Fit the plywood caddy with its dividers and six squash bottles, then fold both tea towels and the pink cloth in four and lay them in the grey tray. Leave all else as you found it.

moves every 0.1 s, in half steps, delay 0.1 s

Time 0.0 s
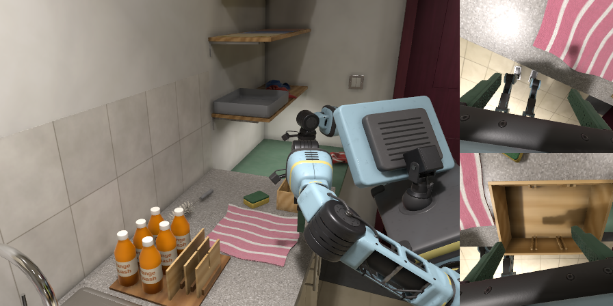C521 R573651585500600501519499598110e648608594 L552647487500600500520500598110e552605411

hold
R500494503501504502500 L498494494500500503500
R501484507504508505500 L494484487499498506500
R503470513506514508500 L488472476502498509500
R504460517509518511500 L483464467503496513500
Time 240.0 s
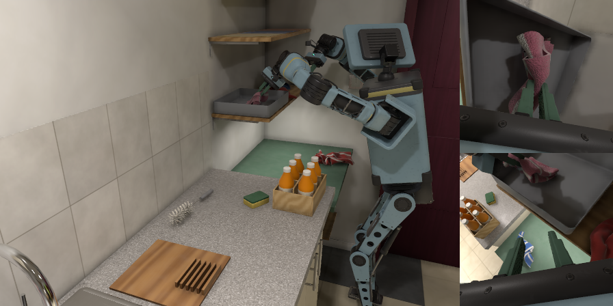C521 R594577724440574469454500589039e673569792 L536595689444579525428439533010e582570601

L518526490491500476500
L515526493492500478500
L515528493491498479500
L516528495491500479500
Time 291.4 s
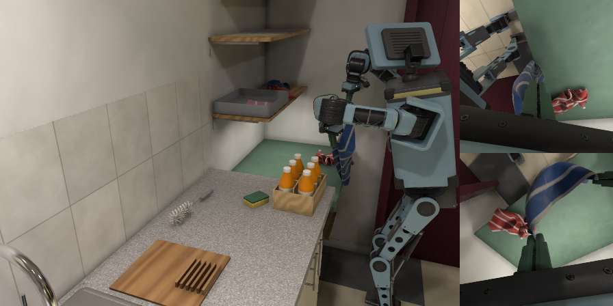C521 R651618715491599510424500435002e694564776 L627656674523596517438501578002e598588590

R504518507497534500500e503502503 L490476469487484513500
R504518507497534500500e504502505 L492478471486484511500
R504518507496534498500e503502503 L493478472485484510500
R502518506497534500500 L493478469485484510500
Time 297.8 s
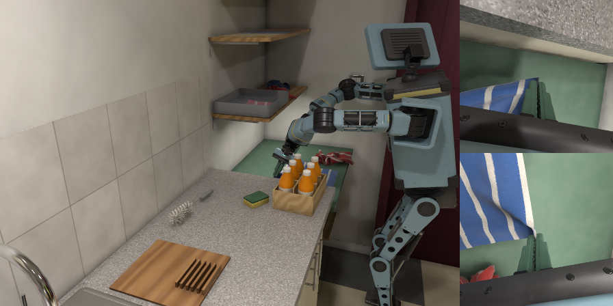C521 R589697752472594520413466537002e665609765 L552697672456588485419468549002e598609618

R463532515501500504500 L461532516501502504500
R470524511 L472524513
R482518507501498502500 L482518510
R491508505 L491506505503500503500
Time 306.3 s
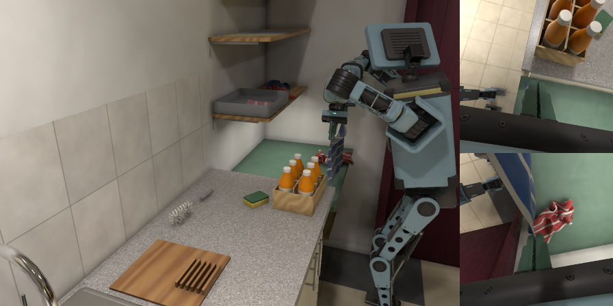C521 R652637726507598516409500541002e693566777 L613637641478585452409500541002e606565596

hold
hold
hold
R492510506 L490510500
R483522514 L480522501502500499500
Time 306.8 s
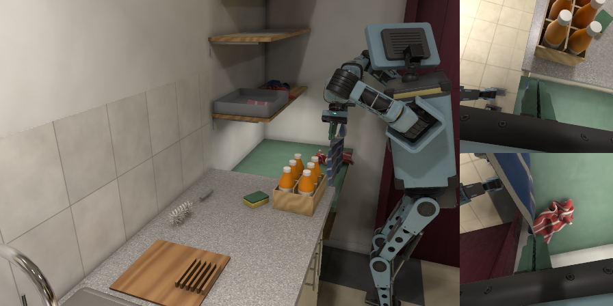C521 R652637727507598516409500541002e693567777 L613637641478585452409500541002e606565596

R472532520 L467532504504500499500
R465538523 L456538510506500498500
R455542524501500504500 L450542515504502502500
R449544526504498507500e480520498 L446542519504504505500
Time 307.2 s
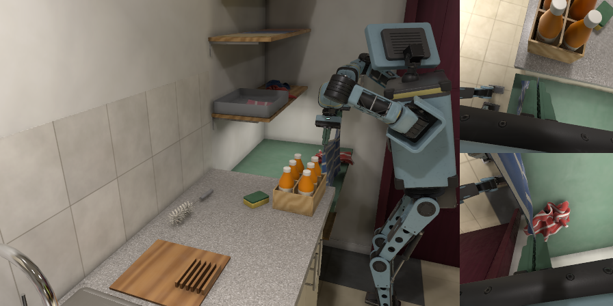C521 R644645732506598516409499541002e690572778 L604645643479586454409499541002e603571596

R446542526504498507500e478520495 L444540523504506507500
R445542524504498507500e478520495 L442542524504504507500
R442542524502500509500e477522493 L443542525504504507500
R444542523502500509500 L445542524504504507500
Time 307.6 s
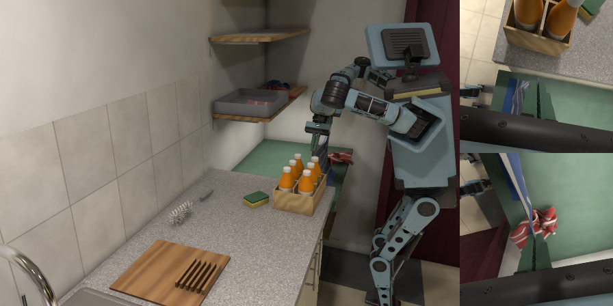C521 R632654737501598519409493540002e685577777 L592654648473586457410494544002e601577600

R446546523504498507500 L445544524504506507500
R449548523505498509500 L446546523504506507500
R448548522503498510500 L448550522503506510500e495526525
R448548522503498510500 L450550520503506510500e496526527
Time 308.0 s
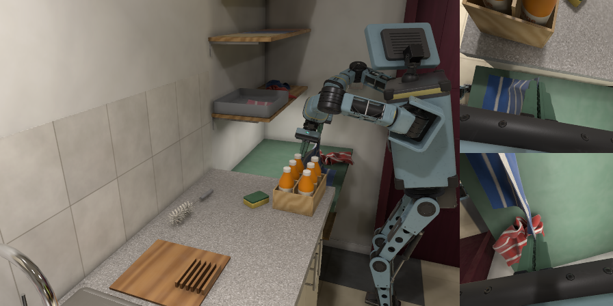C521 R621664742495598521409487539002e679583775 L580664653467586460412488547002e599583605

R449550523504498512500 L449548523504506507500e495530525
R450552520505498509500 L449550523504506507500e493534523
R450550520505498509500 L448548522505506509500
R450548520503498510500 L448548522505506509500
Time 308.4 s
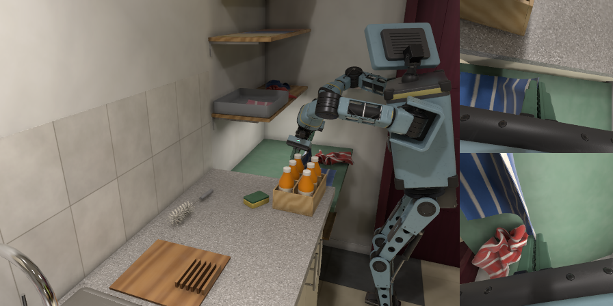C521 R610675747488596524409479537002e674590773 L570675658461585464415482550002e598590611

R451548522503498510500 L450550520504504507500
R451550522504498507500e476534481 L451550522504504507500
R451550522504498507500e477534478 L451548522504506507500
R451550519502498509500e477538478 L451548522504506507500e502558519
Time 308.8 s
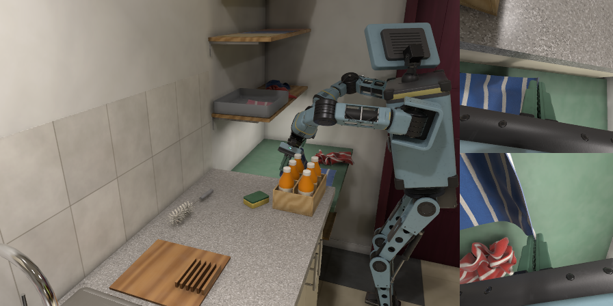C521 R599686752482595526410473535002e669598769 L559686663456583467418477552002e598599617

R451552519502500509500 L450550520504504507500e502562519
R452550521504500507500 L450550520504504507500
R455542518502498506500 L455542521502504506500
R461532516502498506500 L463532518502504506500
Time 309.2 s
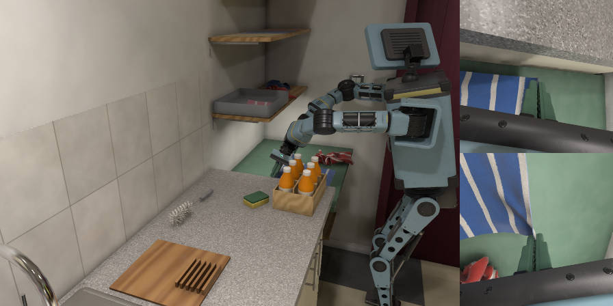C521 R589696757478593528411469534002e664608764 L548696668452582470420472553002e599611622

R473526511 L473524511
R482518507 L482516507
R491508505501500502500 L491508505
hold
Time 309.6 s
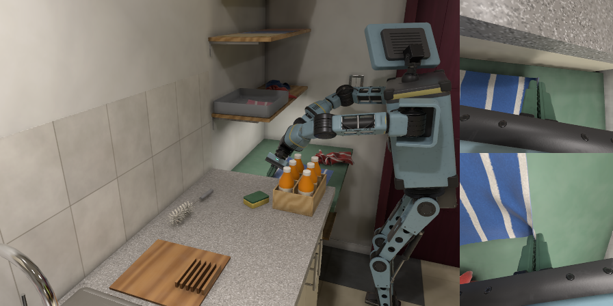C521 R585700759476593529412467533002e662612761 L544700670450582471421471554002e601616625

hold
hold
hold
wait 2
R509492495499500498500 L509492498503500497500
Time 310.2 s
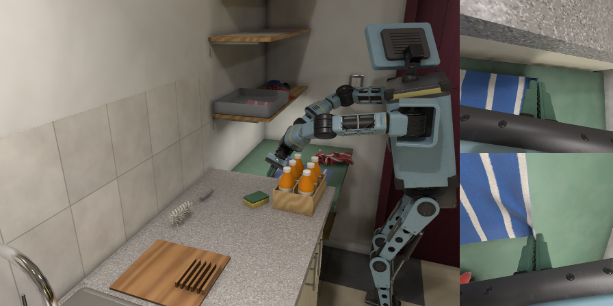C521 R585700759476593529412467533002e662612761 L544700670450582471421471554002e601616625

R521482491496502493500 L519484492504498492500
R533470486494502489500 L531472485504494486500
R542466482493502485500 L542468482505492483500
R551464477493504482500e511464517 L550466480503492482500
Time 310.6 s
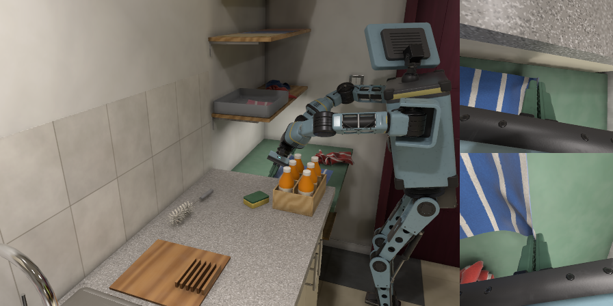C521 R591695756483595526410474535002e665608764 L550695667458586472417476551002e598610619

R557466475493504482500e514464517 L558468476501492479500
R564472474493504482500e516470520 L563472472496490480500
R565476473490504482500e518476519 L565476473493490482500
R567486471492502484500e517482517 L570486472495492484500
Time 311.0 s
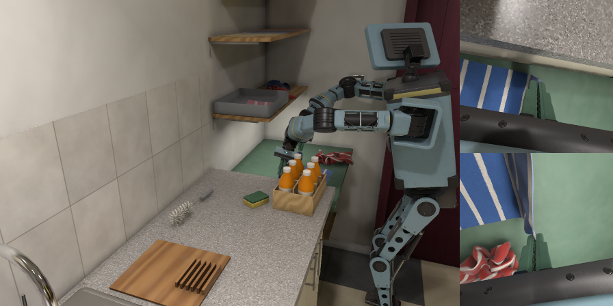C521 R604689750496598521409488539002e668601768 L563689661472591468412488546002e597604611

R565488473493502485500e517484517 L570488472494492487500
R567500471496502488500 L567498468496494488500
R565506473498502491500 L564506471495496491500
R557506475498502494500 L559508475
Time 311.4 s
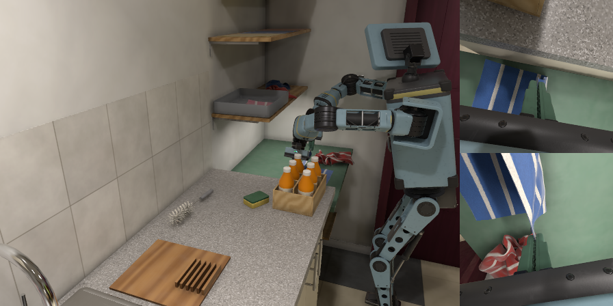C521 R618688744504598517409496540002e672598772 L578688655480591465410497542002e596602605

R548506479498502494500 L550508480498498494500
R534504485 L536506484
R522504489 L522504489497498497500
R512502496499500498500 L512502496
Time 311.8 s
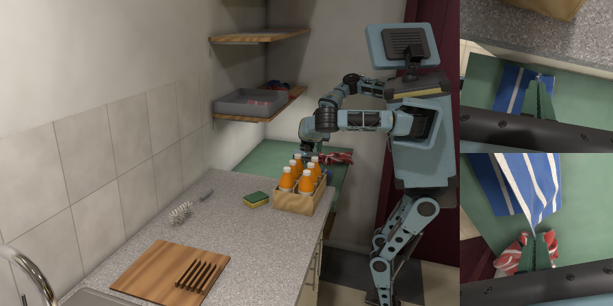C521 R626689740506598516409499541002e674598774 L586689651482591463409499542002e596602603

L504502499
hold
hold
hold
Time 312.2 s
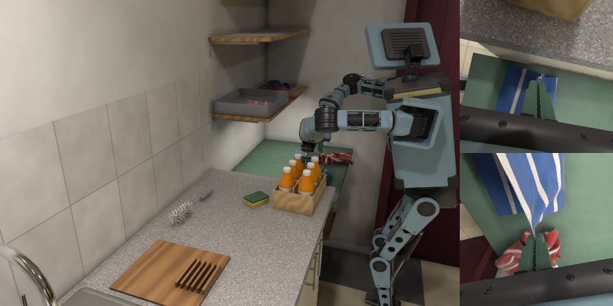C521 R627689740507598516409500541002e674598774 L586689651483591463409500541002e596602603

hold
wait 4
R506506495503500503500e499494498 L505504496503502503500
R512512490504498507500e500494500 L509510492504504507500
R521516485504496512500e503498503 L514518489503506510500
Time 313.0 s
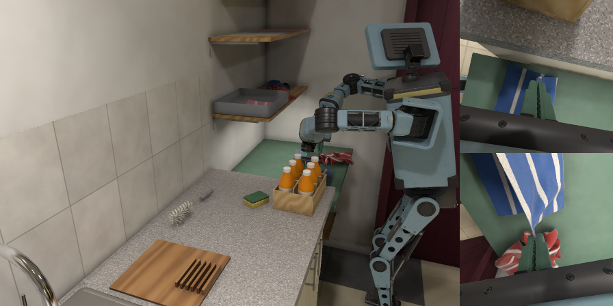C521 R628690739505598517409498541002e674598774 L587690650481591464409498542002e596602602

R526522484507498515500e504502505 L517522486504506515500
R530526480508498519500 L519526482507508518500
R534528478508496519500e504524505 L520528481507508518500
R534528478508496519500e506540508 L522530480505510519500
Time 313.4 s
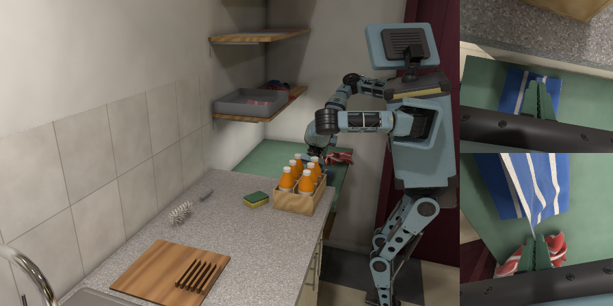C521 R633695735493597522409485538002e675600775 L591695647469590469413486546002e596604599

R529530482509496521500e503540503 L520530484505510519500e499526493
R526532481509496521500e496540498 L519532485505510519500e501542489
R523534481508496519500e497550497 L517534486504510520500e502544493
R522536482508496519500e504562499 L517536486504510520500e503538503
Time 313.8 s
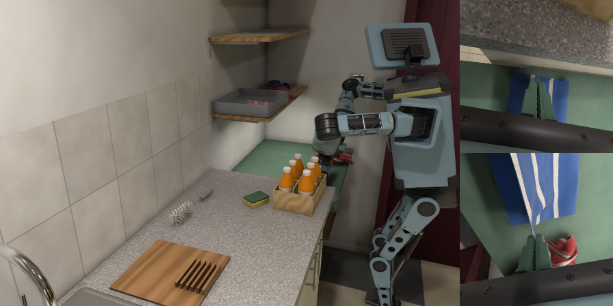C521 R640701731478593528411469534002e675610775 L595701643455586475419472552002e596611597

R521536485509496521500e503562495 L516536487504510520500e503534510
R518534488508496519500e506560495 L514534491505510519500
R511530491505498516500e513558497 L509528492506508513500
R506522495503498510500e512542498 L506522495505506509500
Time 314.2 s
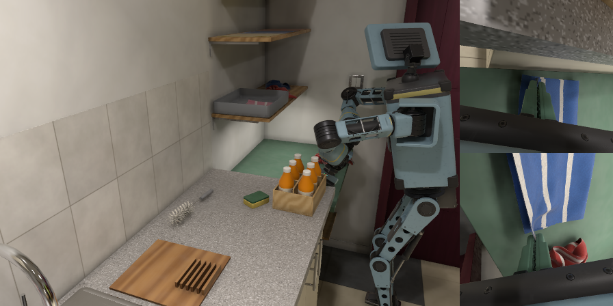C521 R644709728465588533416455529002e676623774 L598709641442579482427459556002e597618599

R503516497504498507500 L503516497504504507500
hold
L500504500
R500500500
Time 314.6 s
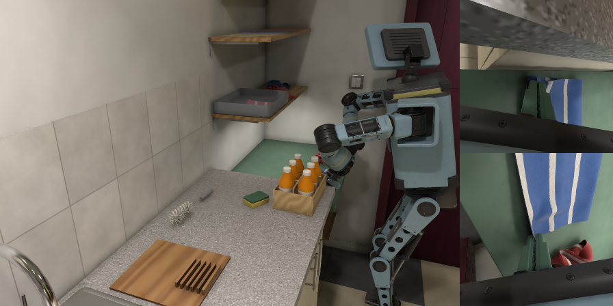C521 R644712728460585534418451528002e677626774 L599711640438577485431455556002e597620599

hold
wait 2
R502498499500500500513 L502502499499500498513
R504496499500500500522 L506498498499500498522
R507494496 L510496497
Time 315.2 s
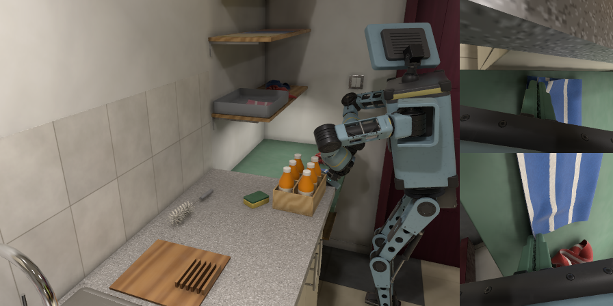C521 R645712727461585534417451528010e677626774 L599711640438577485431455556012e597620600

R516492495500500500509 L513490494500500500506
R521488491 L521486491
R521480491500500500500 L524480491
R513480494499496496500 L517478496502498496500
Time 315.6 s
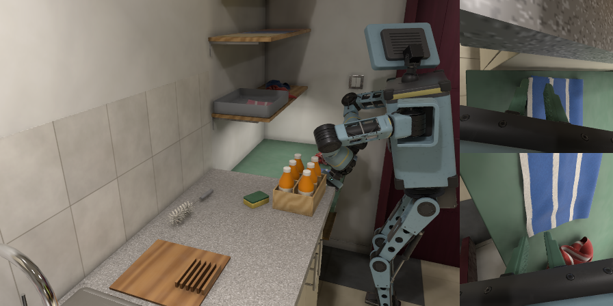C521 R648709726460585534418451528026e677626774 L603709639438577485431455556026e597620599

R502482499495492491500 L507476499501496492500
R497478503491488486500 L504470502500496487500
R497470503489484483500 L505464503500494484500
R496466501486480480500 L505458503500492482500
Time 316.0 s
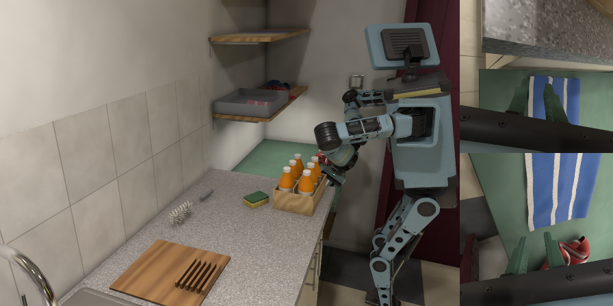C521 R649704726465589527412458524026e680619778 L604703638444581484426460554026e596614595

R494466502485478479500e519438523 L505456503502492480500
R491468502486476480500 L504452502502492480500
R488474504490474482500 L504450502502492480500e503454472
R484480505494472487500 L504448499504494479500
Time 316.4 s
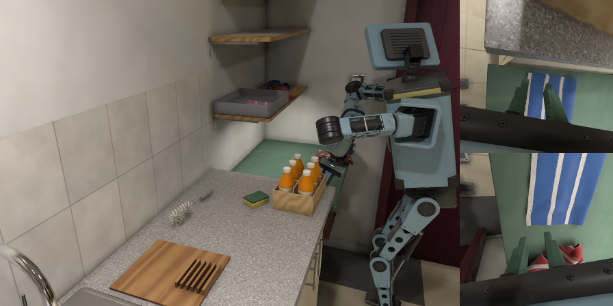C521 R647697726475596513404473511026e683607782 L605693639457588482418470549026e596605589

R479486506497470490500 L503444497506496482500
R479490506500468490500 L502444493507496484500
R479488506500466490500 L502442493509498485500
R479488506498466491500 L502440493510498487500
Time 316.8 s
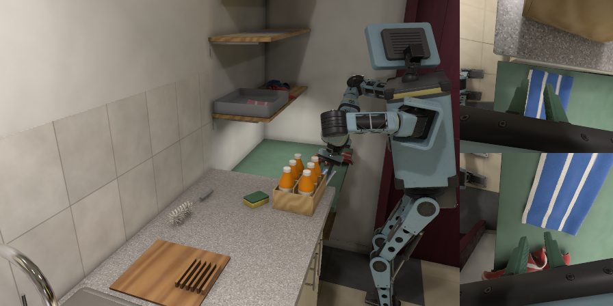C521 R643694727481598506402481489026e684601782 L606680638469594484414479546026e599597578

R479490506498468491500 L502440493510498487500
R478490508500468490500e499490498 L501440492509498485500
R481490508500468490500e501504502 L501442492509498485500
R481490508498468488500e500502500 L501442492509498485500
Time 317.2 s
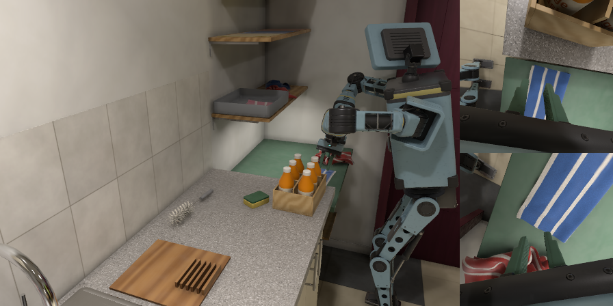C521 R638692729487599501407488466026e684599782 L606667636479597491411485544026e603592567

R481490508498468488500 L502442490509498485500
R479490506498466491500 L501440489510500487500
R481498505498466494505 L503442487510504487500
R483506504499468498500 L504442486510508490500e527486460
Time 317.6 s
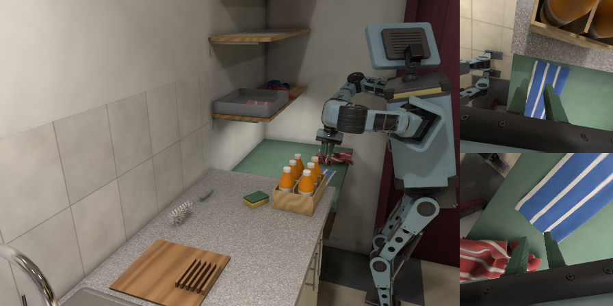C521 R634690730494600497417494445027e683598781 L607655634490599498410492543026e609589557

R484512505498468501505 L503442485510510490500e528486462
R485516504498466501500 L503442482510510487500
R483518504497466503504 L503442482510510487500
R483518501497466503500 L502442483511510488500
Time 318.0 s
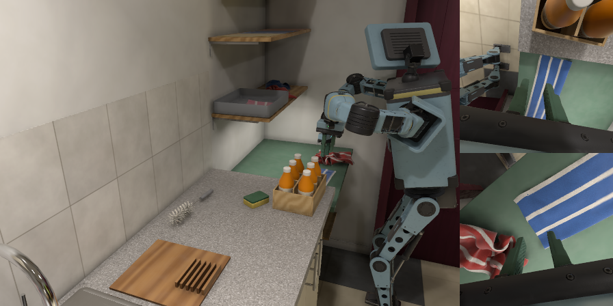C521 R631692731495600494433493426040e681601781 L607642630498600505413496548026e615587549

R486520501497468503504 L503444485511510488500
R487516503497470503500 L503448485510508490500
R490514503498476501500e493506495 L503458487506508492500
R491510502498482501500 L501468492505506493500
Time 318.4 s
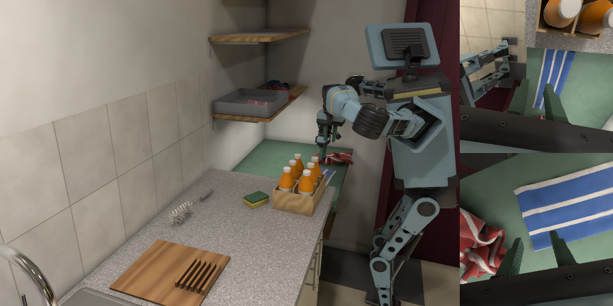C521 R628696732496599491452490413044e680604780 L608630627507599513416499554026e618588544

R493506501498488501500 L501478494
L500490497502502499500
hold
R500500500
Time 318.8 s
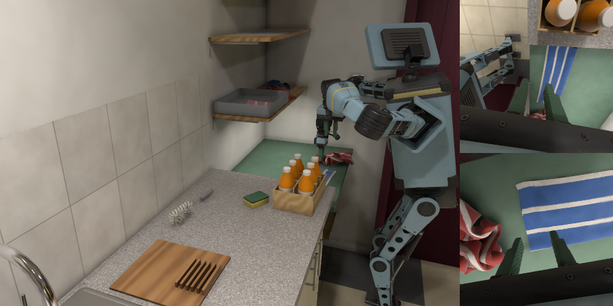C521 R627698732496599490459489410044e680604780 L608626626509599514418500557026e619588544

hold
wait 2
R515516496500506500500
R526534491500512500500
R521550494
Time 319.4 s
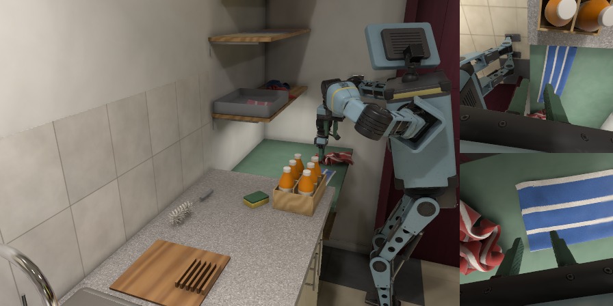C521 R628700731495599490456489411044e680606780 L608627626509599514418500557026e619588544

R507554499
R500550500
R500540500e490520490
R500528500
